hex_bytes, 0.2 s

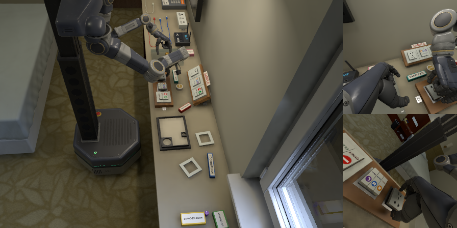R 6 1277 1380, -3 96 27, -99 0 -10, 39, tips 15 9 124, 15 83 125, 6 43 72, -10 40 62, -22 39 56. L 20 1202 1517, 6 85 -53, -99 0 -11, 40, tips 15 -9 125, 15 -84 125, 6 -44 74, -10 -40 66, -21 -39 60. Base. Camera 1327, 4 77 64, 100 -6 0

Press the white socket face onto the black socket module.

7F08017CB80080080096A8008008008008008008008008008017F280D80880681380080080080080080095B800800800800800800800800800800800800800800800800800800
